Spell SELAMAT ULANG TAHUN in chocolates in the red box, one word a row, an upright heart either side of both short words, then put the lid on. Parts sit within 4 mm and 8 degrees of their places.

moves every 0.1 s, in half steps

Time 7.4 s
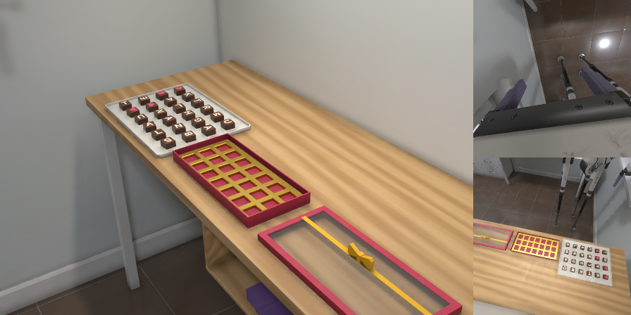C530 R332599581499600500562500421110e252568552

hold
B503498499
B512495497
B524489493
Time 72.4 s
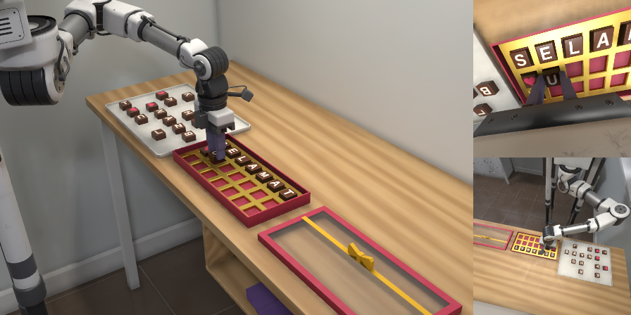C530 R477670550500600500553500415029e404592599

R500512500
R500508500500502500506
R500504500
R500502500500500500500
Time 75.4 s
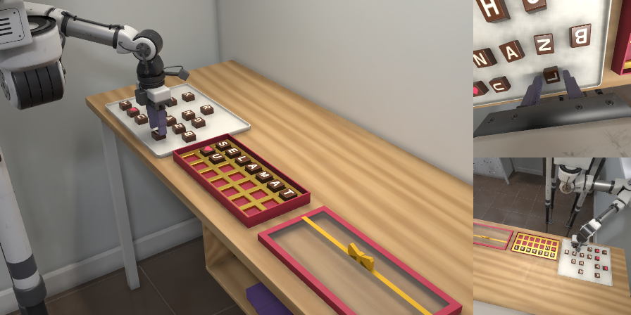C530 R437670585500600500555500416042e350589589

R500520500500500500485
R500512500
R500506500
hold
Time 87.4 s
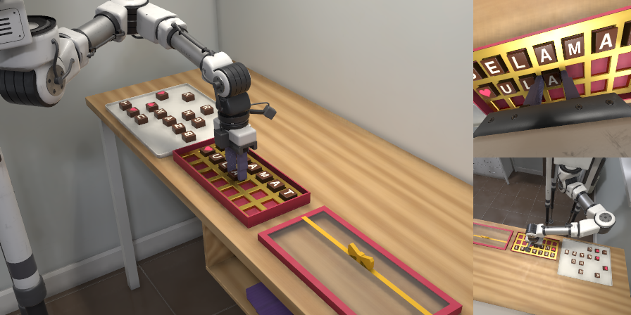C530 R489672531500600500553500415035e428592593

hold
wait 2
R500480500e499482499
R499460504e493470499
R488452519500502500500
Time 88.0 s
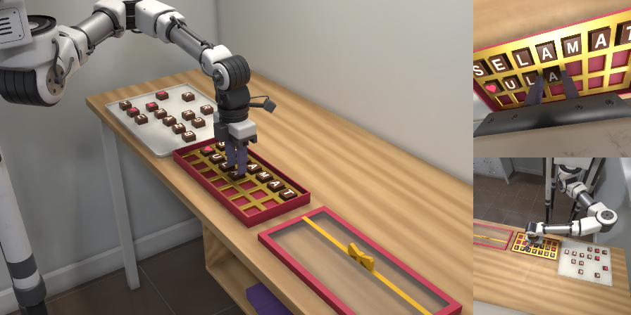C530 R489667531500600500553500415035e427589593

R475460540500502500507
R457472566500502500500
R444480586500504500500e395482524
R434490600
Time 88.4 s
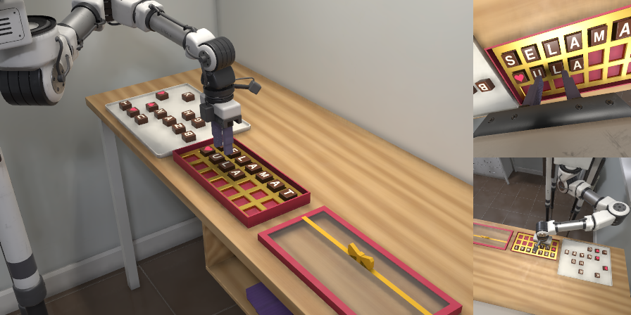C530 R480662545501600500551500414042e412585597

R435496605501504501500
R433502607501504501500e377496508
R432502608501506501500e380496499
R430502607e383498492
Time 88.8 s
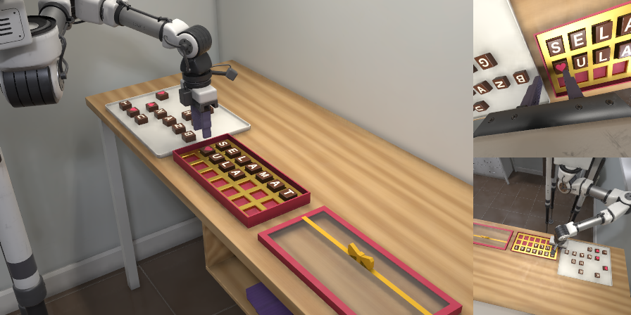C530 R466662567500600500548500412042e387584599

R432506605500504500500e394504486
R434512602500504500500e408506482
R438516595501504501500e423506481
R449518578501504501500e444510484
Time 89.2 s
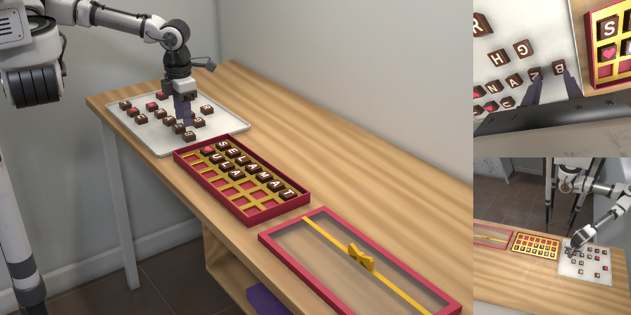C530 R453664587500600500546500411042e367586596

R465518557e461510489
R482512532e478504494
R493506510
hold
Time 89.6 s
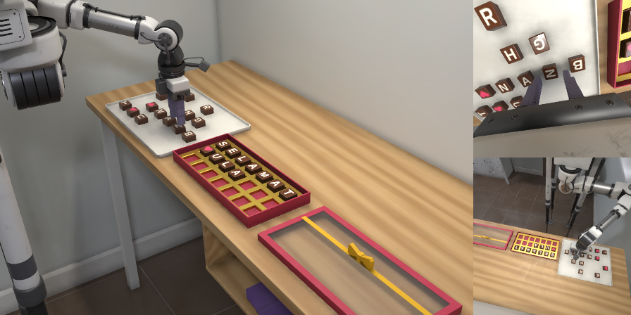C530 R449666592500600500545500411042e362587594

hold
R500500500
R500508503
R500520506
R502528507
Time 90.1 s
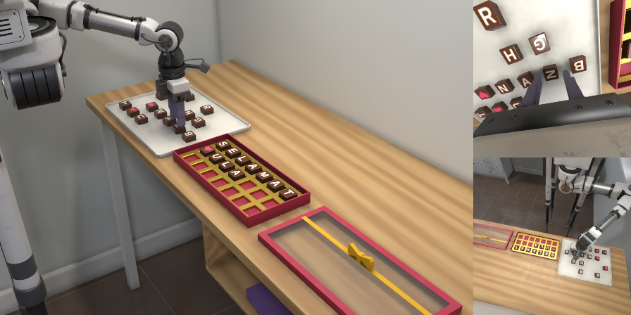C530 R449668593500600500545500411042e362588594

R502528504
R500522500500502500485
R500512500
hold
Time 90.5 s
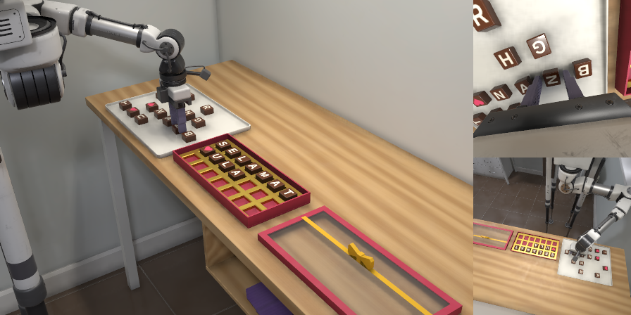C530 R450673593500600500544500410042e363591595

R500502500
hold
hold
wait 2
R500480500
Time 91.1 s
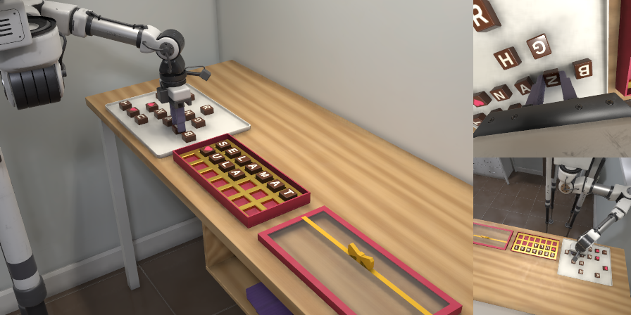C530 R450673593500600500544500410029e363591595

R503460497
R512452481500510500500e507468498
R525460460500522500500
R542470436500538500500
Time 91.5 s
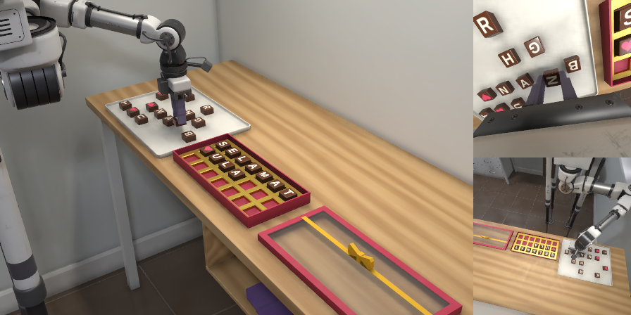C530 R452665590500600500538500407029e364586595

R554478414500550500500
R561488399500558500500e586494518
R567496393500562500500e596498519
R567500393500562500500e608504514
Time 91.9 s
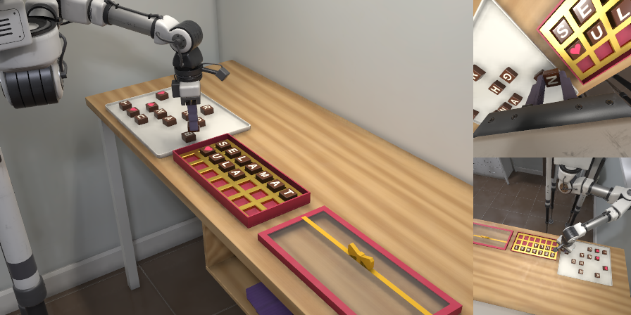C530 R464662571500600500500500400029e380585598

R567502393500562500500e614508508
R567500393500562500500e618506501
R567500393499562499500e620510492
R567502393499562499500e622512484
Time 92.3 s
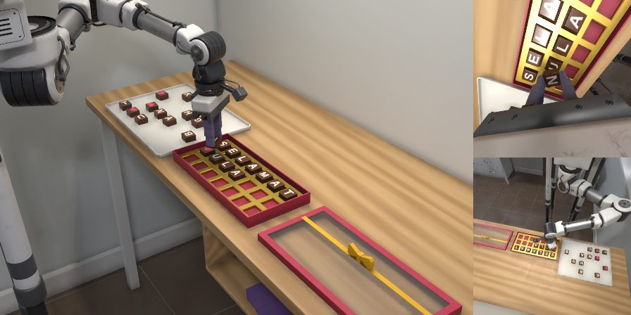C530 R477662549500600500457500410029e404586599

R567504393500562500500e625512475
R564508396500560500500e623516465
R560508403499556499500e607512462
R547512424499544499500e583512465
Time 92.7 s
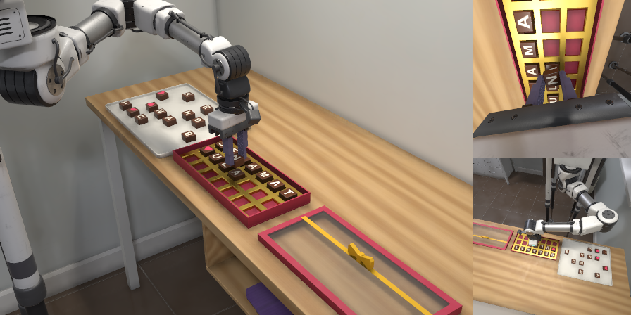C530 R490663528499600500424500435029e429589592

R534512444500532500500
R518508471500518500500
R508502488
hold
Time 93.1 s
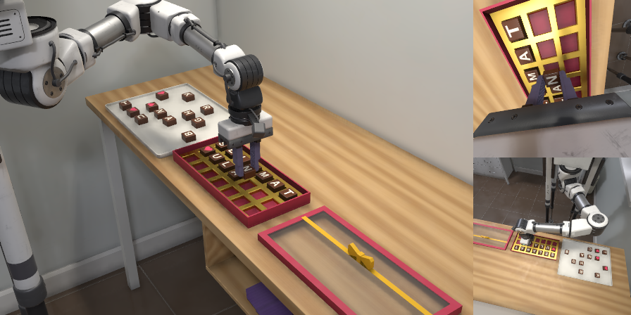C530 R495665521499600500415499448029e437591588

hold
hold
R500512500
R501524499
R501528499
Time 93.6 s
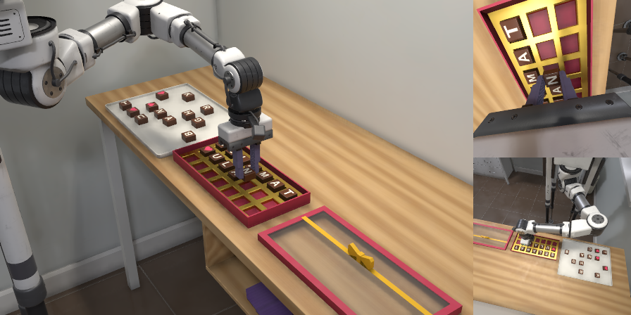C530 R495667521499600500415499448029e438592588

R500524500
R500520500
R500516500
R500512500
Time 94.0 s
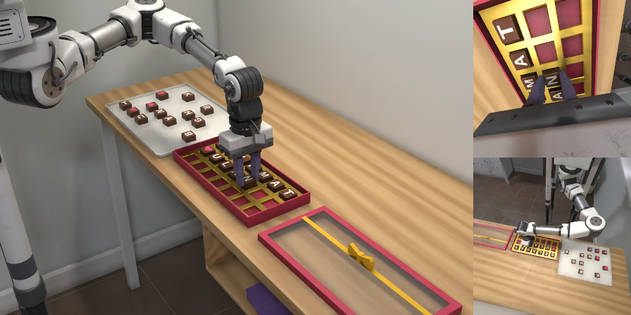C530 R495671520499600500415499448029e438595588

R500508500500500500506
hold
R500502500
hold
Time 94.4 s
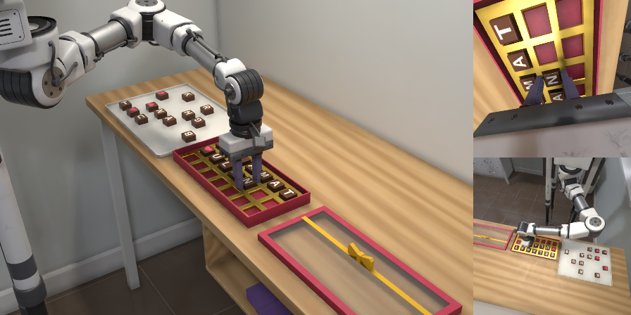C530 R495673520499600500415499448035e438595588

hold
hold
R500480500
R499460504e492474503
R491452522501510499500e472466513
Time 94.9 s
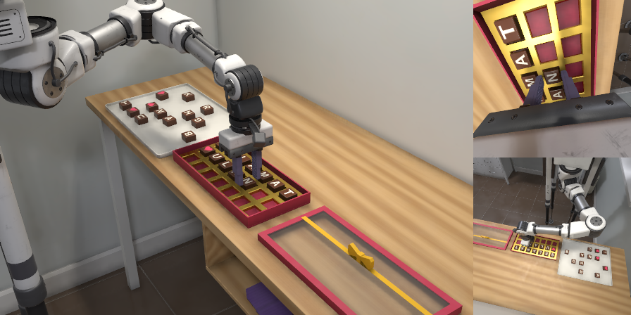C530 R495669521500600500415500448035e438593588

R481458545501524499507e453474522
R470470572500540500500e427484533
R462480595500552500500e406490539
R456492611500562500500e394498537
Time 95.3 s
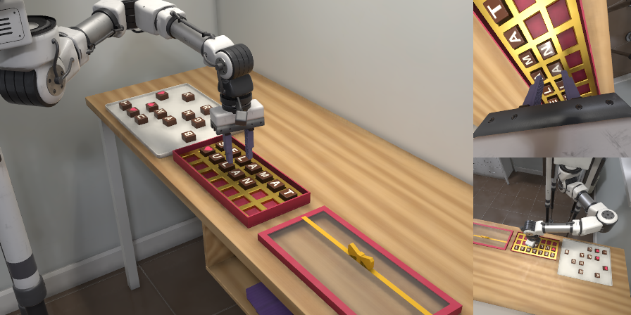C530 R490662534500600500405500470043e424589594

R454498617500566500500e388500531
R451500620501566501500e389500524
R451502620503566500500e390504517
R452500619503566500500e397500510
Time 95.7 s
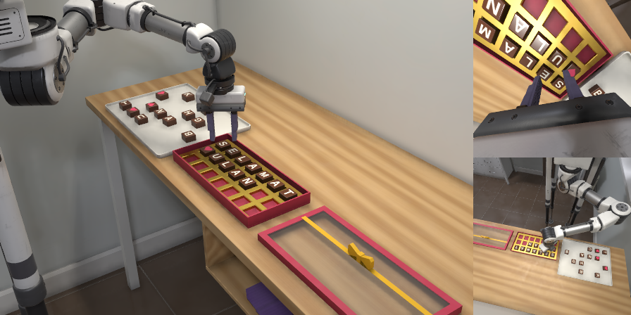C530 R480662558500600500401500515042e401590599

R452502619500566500500e402504504
R451502620501568501500e412504499
R452506619501568501500e420506496
R453510614503564500500e433512494
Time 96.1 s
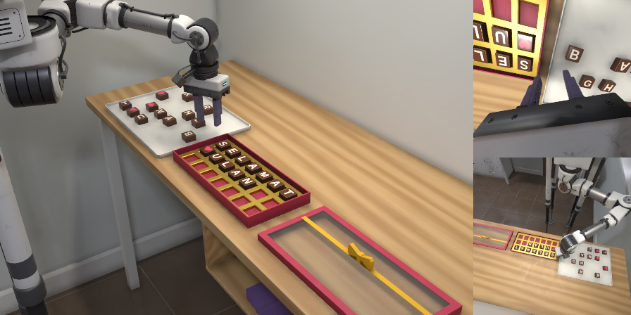C530 R470662582500600500419500558042e383591600

R457514607501560499500e447512493
R465516587500548500500
R475518564501536501500
R486514533501520501500
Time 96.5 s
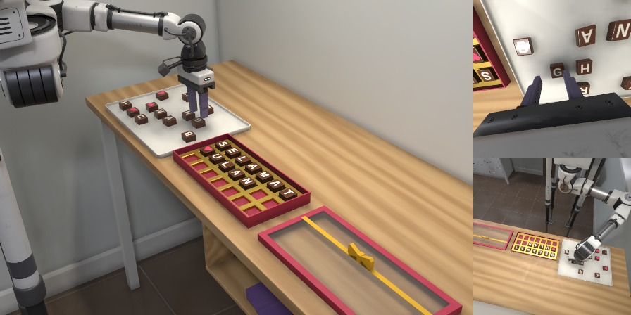C530 R463666600500600499443500582042e374593598

R496506513
hold
hold
hold
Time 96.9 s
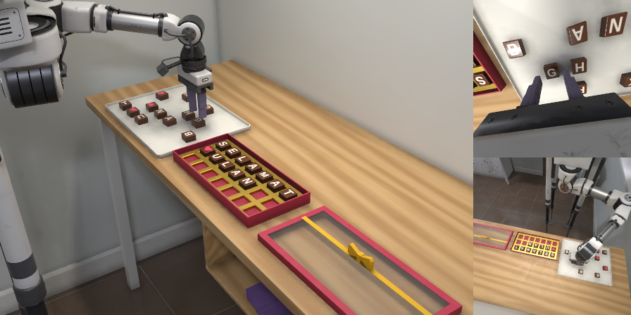C530 R462666601500600500446500584042e374594598

R497514497
R496526496
R497530497
R499524499500502500485
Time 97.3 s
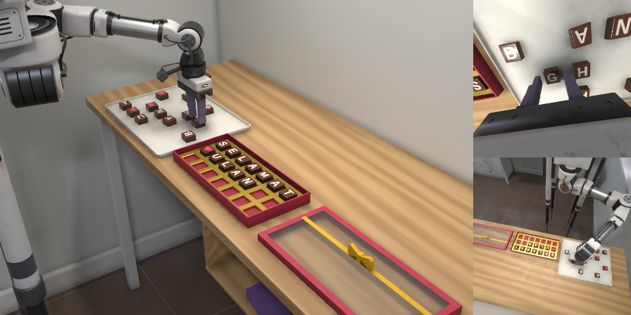C530 R462671601499600500446500584042e373596598

R500518500
R500510500
hold
hold
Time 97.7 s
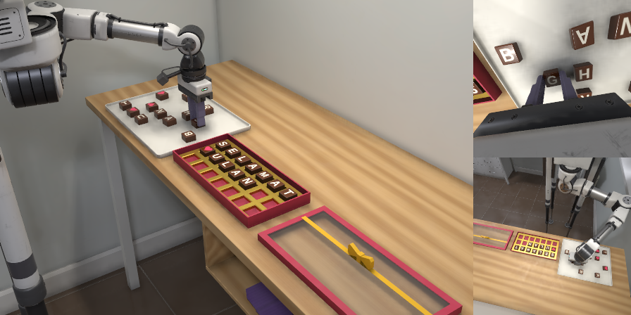C530 R462673601499600500447500585030e374598599

hold
R500500500
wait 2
R500480500
R501460496500496500500e499472499
R508452483500484500500
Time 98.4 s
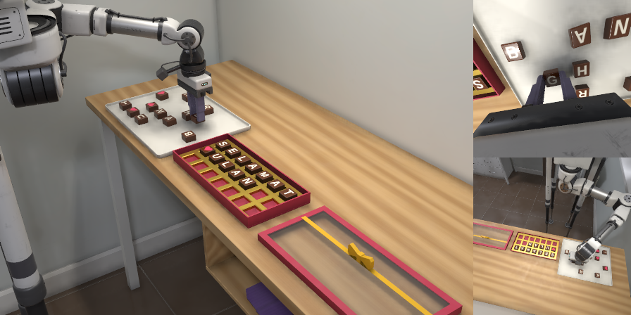C530 R462668601500600500445500583029e373595598

R515458465500466500500
R525470445499444499500
R533480427499426499500e534482504
R537490415500416500500e547480505
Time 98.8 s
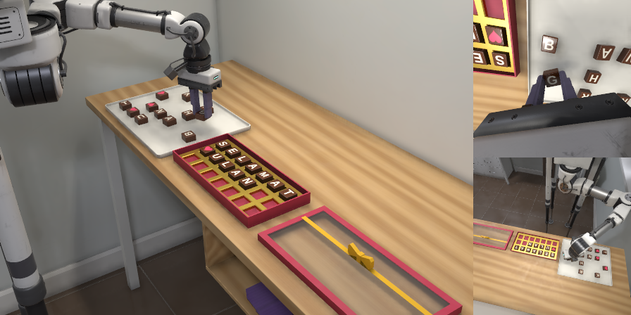C530 R467662589500600500416500554029e377591599

R539496409499410501500e557486506
R541500407497408500500e560494505
R539500409499408499500e568494502
R539502409500408500500e572494501
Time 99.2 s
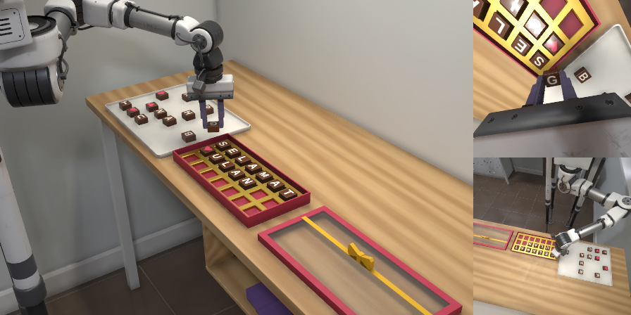C530 R475662570500600500400500494029e390589600

R539500409499406501500e578494497
R541500407497406500500e582494493
R541500407499408499500e582496490
R539500409500408500500e587494484
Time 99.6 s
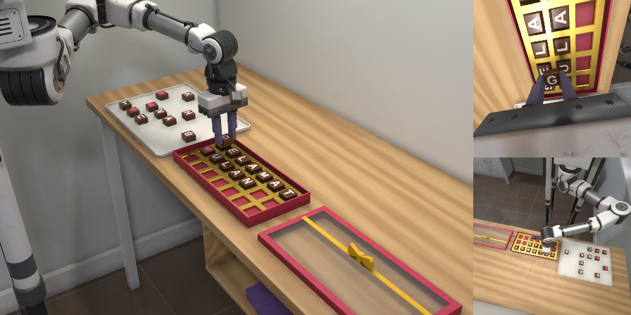C530 R483662551500600500424500435029e406588599

R539500409499406501500e587496481
R539500409497406500500e587496476
R541500407499408499500e589500470
R539502409500408500500e587496466
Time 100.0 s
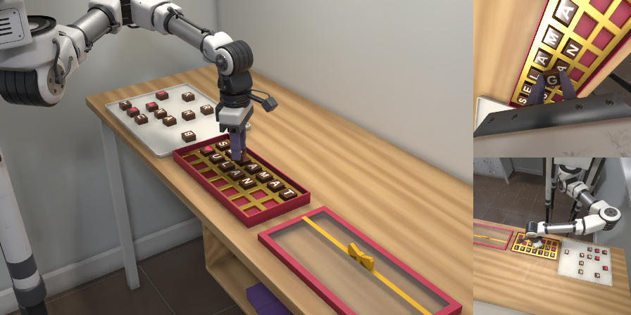C530 R492662533500600500479500402029e424587594

R539506409499408501500e587498460
R538508413497410500500
R535508419499416499500
R528510433500432500500
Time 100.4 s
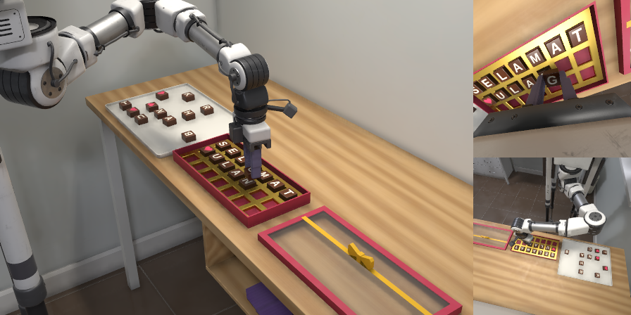C530 R499664516500600500538500407029e441587585

R520510451500450500500
R513508474500472500500e523498483
hold
hold
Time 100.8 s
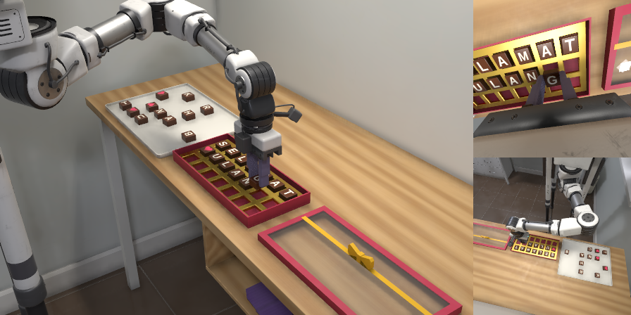C530 R501665511500600501553501415029e448587580

hold
hold
R500510500
R501522501500502500500
R500528503
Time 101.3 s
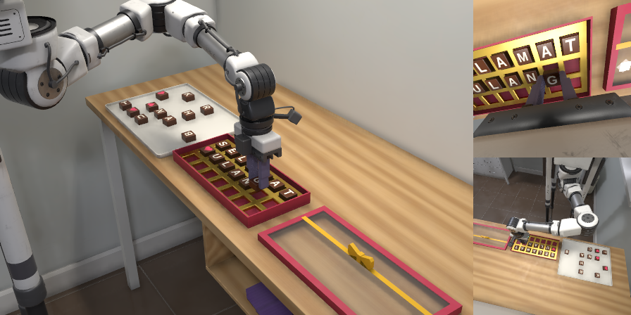C530 R501667511500600500553500415029e448589580

R500526503
R500520500
R501516499
R500512500
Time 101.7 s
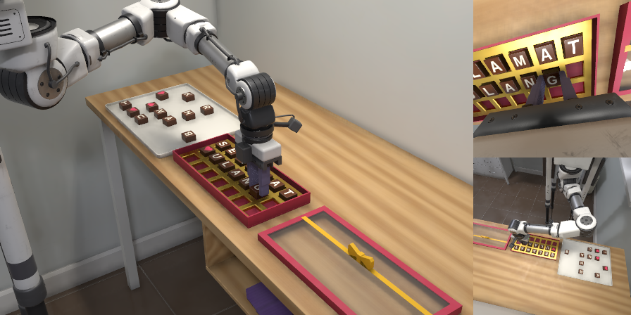C530 R501671511500600500552501415029e448591580

R500508500500500500506
R500504500
hold
hold
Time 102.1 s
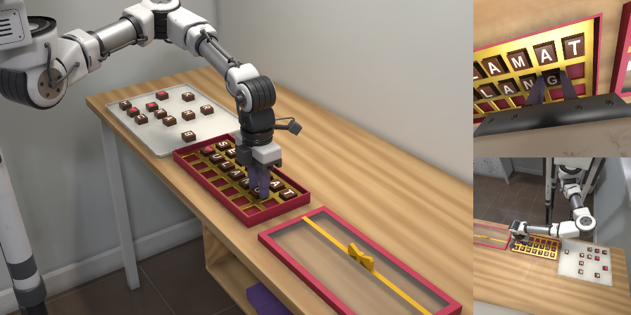C530 R501673511500600500552501415036e448592580

R500500500
hold
hold
R500480500
R497460503
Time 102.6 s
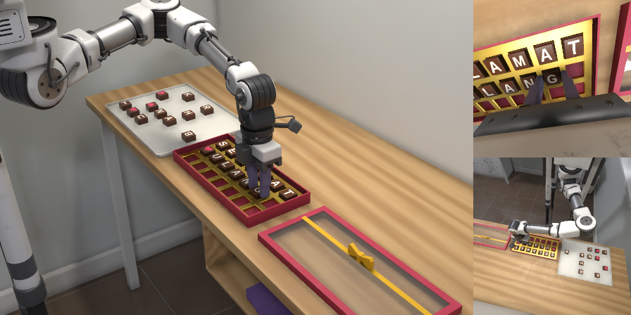C530 R501670511500600500552500415035e448592581

R490452520e474470517
R478458545500498500507e453468528
R464470573e427476545
R452482594e404482553
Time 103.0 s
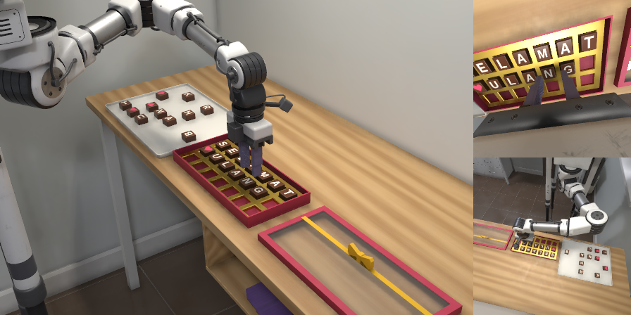C530 R496663522500600500553500415035e440586586

R446490610500498500500e389486554
R442498615e379492550
R442498618500498500500e382498539
R439500618500498500500e380496529
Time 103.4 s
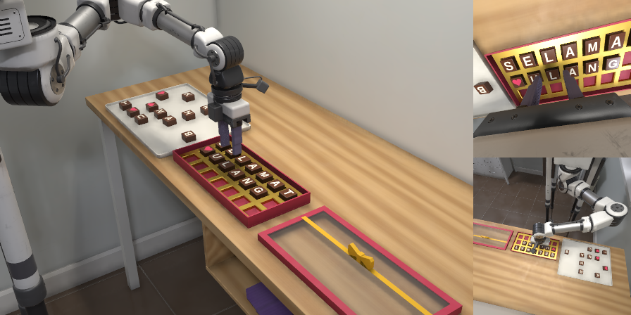C530 R485662545500600500554500416042e416584596

R439500618501496501500e382494520
R441500619e386498513
R442500618501496501500e393498506
R441500619e399498498
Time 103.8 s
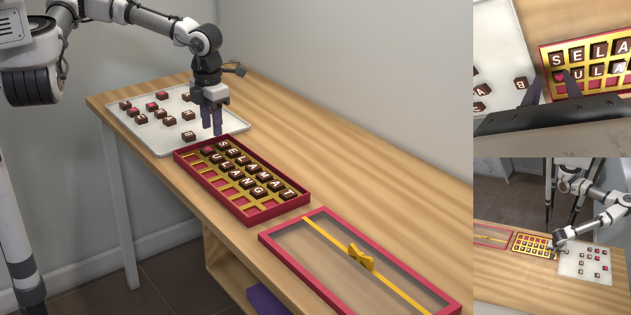C530 R472662569500600500556500417042e392584599

R441502619e406500493
R441500619500498500500e413502489
R442500618500496500500e423502487
R441500616e434506486
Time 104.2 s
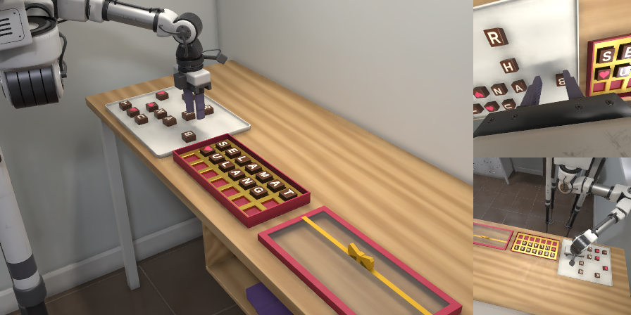C530 R460662593500600499558499418042e374584597

R441500616501498501500e444508487
R439500618501498501500e453506487
R441500619503496500500e460506488
R442500618e468506490
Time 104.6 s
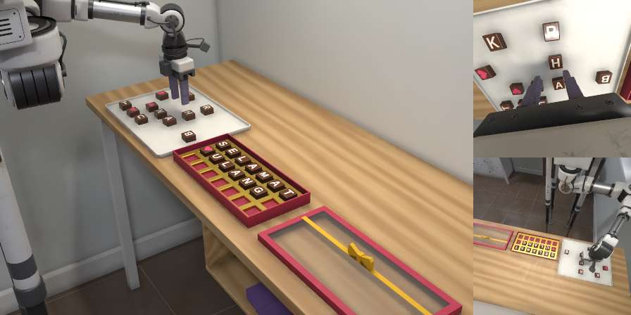C530 R448662617500600500559500419042e364586595

R442502618e480514495
R441506616501498501500e490516499
R444510613501496501500e494520500
R446514605e506518505
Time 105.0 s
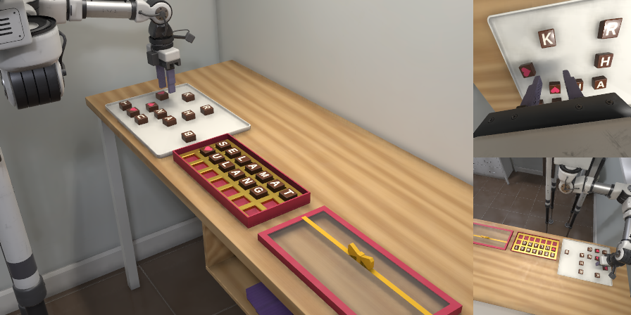C530 R437663640500600500561500420042e361589594

R458518586
R471518562
R486514533
hold
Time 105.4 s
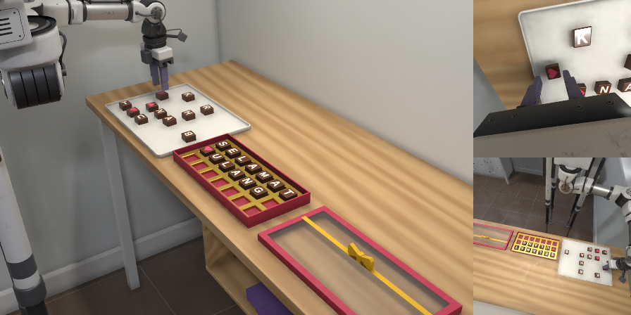C530 R431666651500600500561500421042e362593595

hold
hold
R503514497500498500500
R505528494
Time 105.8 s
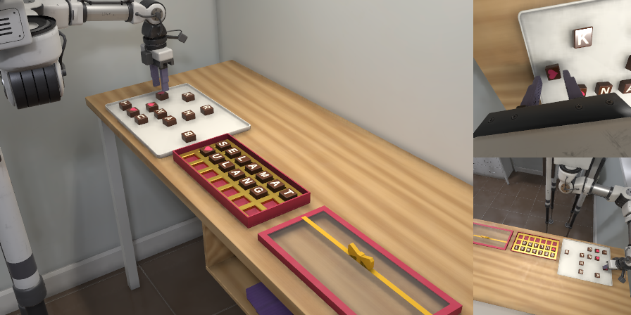C530 R431668650500600500561500421042e362593595

R505532494
R503526497500500500485
R500516500
R499510501
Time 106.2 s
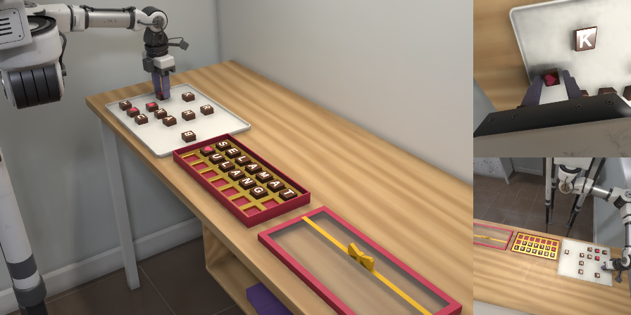C530 R432672650500600500561500421034e362596595

hold
R500502500
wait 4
R500482500e499484499
R501462496e497474497
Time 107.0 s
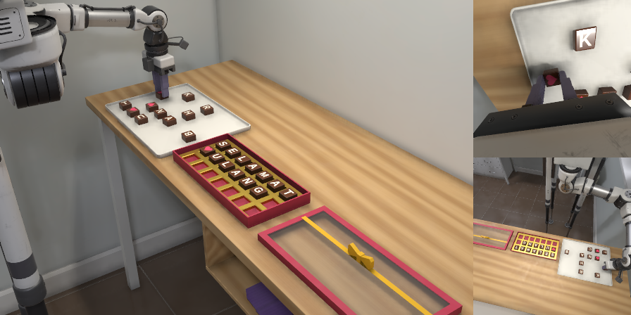C530 R432670650500600500561500421029e362596595

R512450478500506500500e496468496
R524458452500516500500e494470495
R540468423500526500500e490474493
R552478401500532500500e496480496
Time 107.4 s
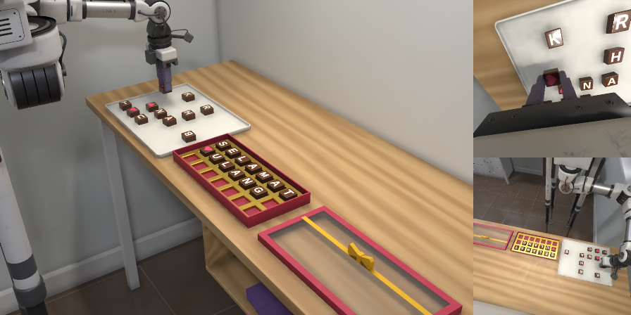C530 R438663639500600500551500414029e361590594

R559488384500538500500e501484499
R563496376500540500500e511488502
R566500373497540500500e523492507
R566500373497540500500e533496511
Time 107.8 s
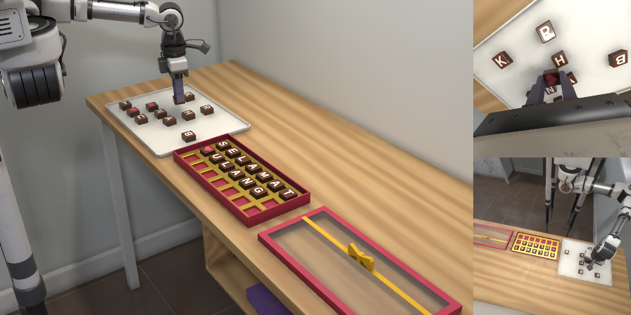C530 R450662614500600500525500403029e363587595

R564500375499540499500e540496512
R563500374500542500500e552498514
R563500374500542500500e564498515
R563500374499540501500e577500516
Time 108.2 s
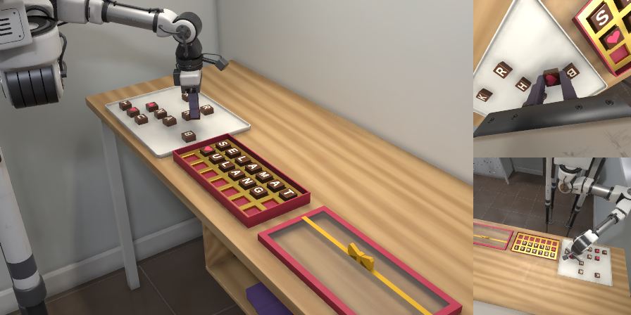C530 R463662589500600501496501400029e373586597

R564500375497540500500e587504514
R564500375499540499500e593502511
R564502375499540499500e602506506
R563500374500540500500e615502498
